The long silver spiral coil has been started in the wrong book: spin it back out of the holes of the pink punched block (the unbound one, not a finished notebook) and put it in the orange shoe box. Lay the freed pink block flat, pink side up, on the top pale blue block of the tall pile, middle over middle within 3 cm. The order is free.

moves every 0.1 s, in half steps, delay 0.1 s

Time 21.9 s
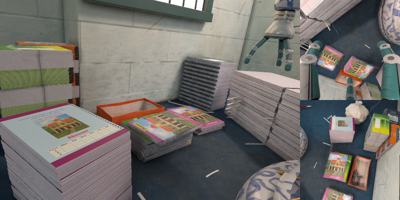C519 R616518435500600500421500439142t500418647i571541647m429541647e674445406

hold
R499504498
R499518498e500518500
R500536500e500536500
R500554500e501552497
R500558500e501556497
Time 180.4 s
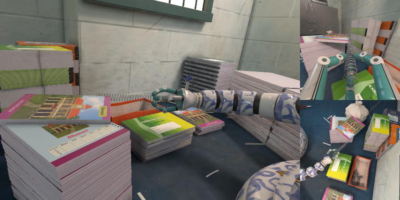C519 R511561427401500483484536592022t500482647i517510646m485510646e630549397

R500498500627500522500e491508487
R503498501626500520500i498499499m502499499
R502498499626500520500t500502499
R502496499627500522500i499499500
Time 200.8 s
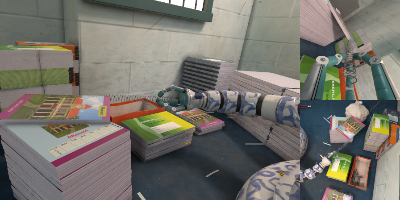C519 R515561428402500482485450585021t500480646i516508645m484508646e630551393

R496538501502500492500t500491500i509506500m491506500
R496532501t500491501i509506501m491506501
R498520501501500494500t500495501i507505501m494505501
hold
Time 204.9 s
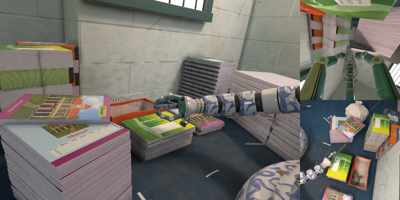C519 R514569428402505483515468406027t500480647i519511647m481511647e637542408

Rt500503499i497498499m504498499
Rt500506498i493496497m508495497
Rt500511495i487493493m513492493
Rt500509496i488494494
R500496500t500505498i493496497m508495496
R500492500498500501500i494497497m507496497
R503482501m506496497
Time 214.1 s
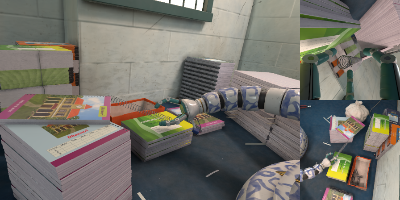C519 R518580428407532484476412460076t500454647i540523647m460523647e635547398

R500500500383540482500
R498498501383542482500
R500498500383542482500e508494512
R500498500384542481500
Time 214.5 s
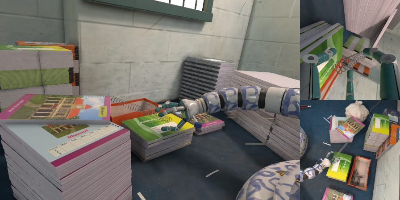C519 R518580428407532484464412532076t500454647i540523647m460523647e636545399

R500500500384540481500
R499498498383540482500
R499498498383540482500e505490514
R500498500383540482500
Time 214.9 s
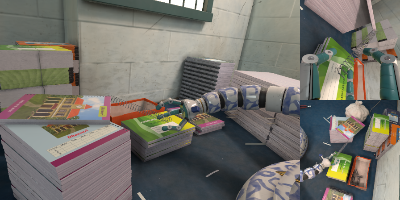C519 R518580428407532484471458586076t500454647i540523647m460523647e637544401

R500498500383540482500
R499498498383542482500e508486519
R499498498381542480500
R500498500381542480500
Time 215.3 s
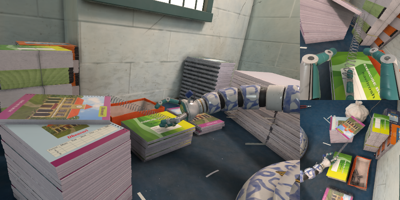C519 R518580428407532484493527596076t500454647i540523647m460523647e639542404

R500498500379542480500
R499498498379542480500
R499498498377542481500
R501500497377544481500
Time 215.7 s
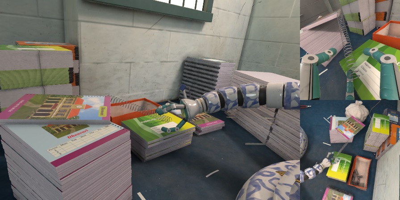C519 R518580428407532484519582554076t500454647i540523647m460523647e639539407

R502500499376544479500e506480520
R501500502376544479500
R500500500373544478500
R500498500373544478500
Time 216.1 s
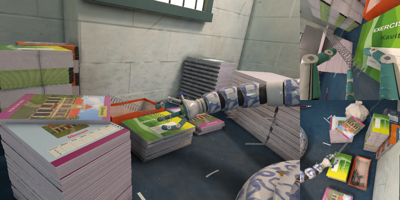C519 R518580428407532484534593489076t500454647i540523647m460523647e640537409

R499498498373544478500e502474523
R500498500373544478500
R500498500371546480500
R500500500370546478500
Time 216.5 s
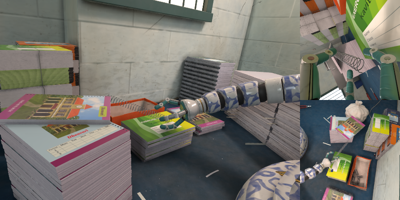C519 R518580428407532484532553421076t500454647i540523647m460523647e640533413

R499498498376544479500
R499498498409530485500
R499498498450518491500
R500498500483506497500
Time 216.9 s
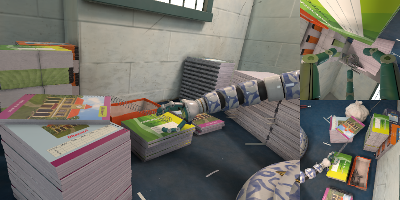C519 R518580428407532484513490401076t500454647i540523647m460523647e640530416

hold
hold
R497498499500500500500t500511500i491495500m509495500
R494496499497500502500t500512500i490494500m511494500
R491494497495502503500t500512500i489494500m511494500
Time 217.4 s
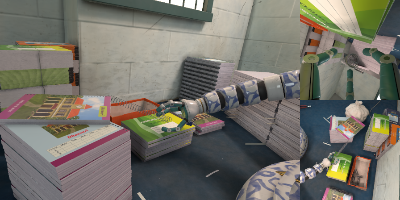C519 R518580428407532484512486402068t500459647i536521647m463521647e640529416

R491492497493502507500t500513500i489494500m511494500
R489490495493502507500t500503499i497498499m503498499
R487488495491502508500t500511496i487493495m513492495
R487488495493502507500t500502500i497498500m503498500
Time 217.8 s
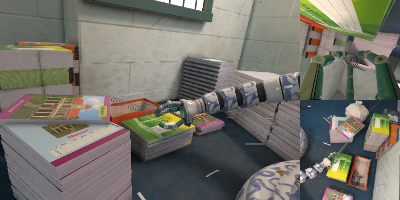C519 R516578427405528484511482402044t500471646i526515646m474515646e639532415

R491490497493502505500t500510497i489494496m512493496
R493494497495502503500t500500502i501501502m499501502
Rt500504499i494497498m506496498
Rt500508498i490494497m510494496
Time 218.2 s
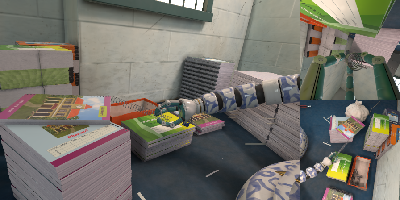C519 R515577427404525484511479403028t500477645i519511644m482511645e638533414

Rt500508497i490494496m510494496
Rt500505498i495497498m506497498
Rt500502500i500499501m502499500
Rt500500501i502500501m500500501
hold
R500496500498500501500t500502500i499499500m501499500
R503492501498500504500t500503499
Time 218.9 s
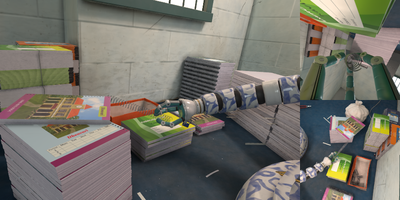C519 R515577427404524484511478403026t500477646i517510645m483510645e638534414

R506484501497500507500
R508478502495502511500t500503499m502498500
R510470500494502512500i498499499m502498499
R510462500491502516500m503498499e514520481
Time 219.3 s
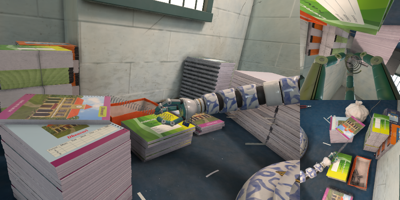C519 R516574427403520484511477403025t500479646i517510646m483510646e640535412

R510458500491500516500e512518482
R508456502490500517500
R507458500490500517500
R503460501490500517500i498498500
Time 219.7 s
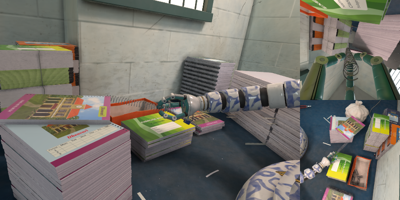C519 R517568427402512484512473404023t500479646i517510645m485509645e642537410

R503464501491500516500
R500470500493498515500
R500478500t500503499
hold
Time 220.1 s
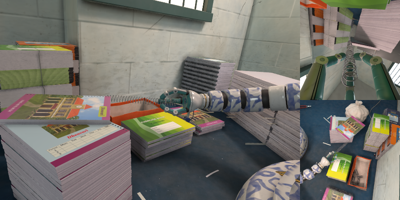C519 R518562427401503484514469406022t500479646i516509646m485509645e642539408

R498494501499500503500
hold
Rt500501500i500499500
hold
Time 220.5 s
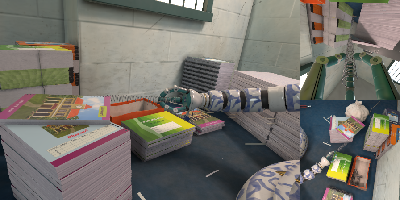C519 R518560427401500483516468406022t500480646i516510646m485509645e642540408

Rt500502500i498498499m503499499
Rt500506498i493496497m507496497
Rt500510496i489494494m511494494
Ri488494494
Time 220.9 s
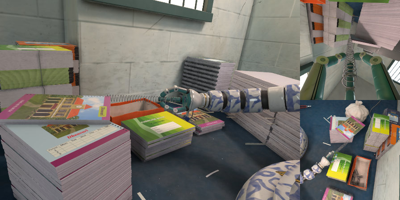C519 R517560427401500483516468406021t500480646i516509646m485509645e642540407

R502498499507500500500i489493494m510494494
R502498499543500506500
R502498499585500514500t500509496
R500498500619500520500m510493495
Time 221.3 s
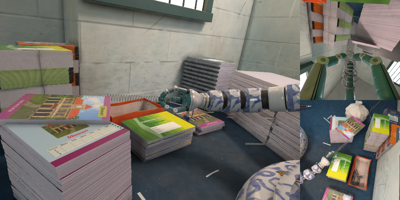C519 R518560427401500483516474405019t500481646i515509645m486509645e642540407

R502498499631500521500t500510495i489492494m512492493
R502500499634500521500t500511495i488491493
R504500499634500521500
R503500501632500523500
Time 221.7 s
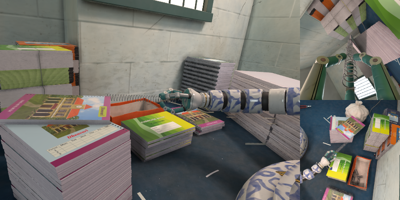C519 R518560427401500484515545412019t500481646i515509645m486508645e641543403

R503500501632500523500i489491494
R501500502632500523500e487516482
R501498502630498522500
R502498499629498520500
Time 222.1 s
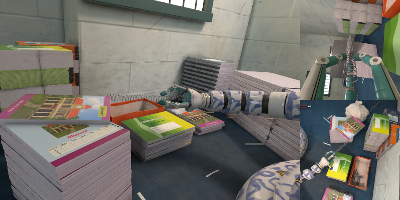C519 R518561427401500484505595470019t500481646i515509645m486509645e639547398

R502498499629500520500
R502500499629500520500
R501498502629500520500e490510485
R501498502629500520500
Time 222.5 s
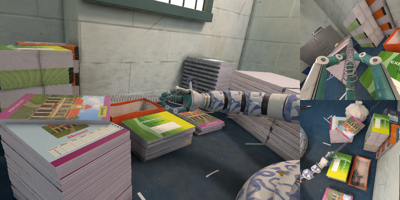C519 R518561427401500484493590543019t500481646i515509645m486508645e637549395

R503498501629500520500
R502500499626498520500
R502500499623498519500e489506488
R503500501623500519500
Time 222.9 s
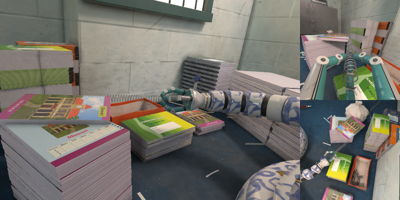C519 R519560427401500484485535592019t500481646i515509645m487508645e635551392

R503500501623500519500
R502498499621500520500e495502493
R502500499617500518500
R502500499615500518500e503498501
